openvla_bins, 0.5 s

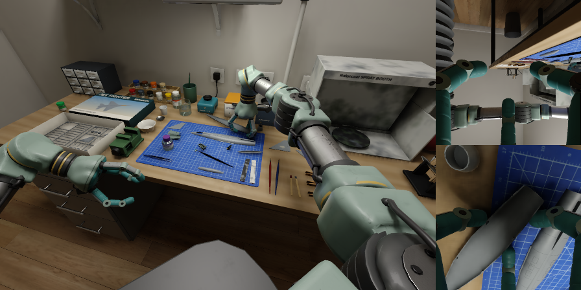R 116 -58 824, 0 77 63, -56 52 -64, 54, tips 0 -36 138, 29 17 137, -30 18 138. L -226 111 505, 84 39 37, -30 -22 93, 58, tips 0 37 146, 32 -19 147, -32 -19 147. Camera 493, 0 -77 -64

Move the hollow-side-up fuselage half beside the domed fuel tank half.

134 131 122 129 125 126 91 128 128 127 127 127 127 128 128 128 128 128 128 128 128 128 105 128 128 128 128 128 128 128 128 128
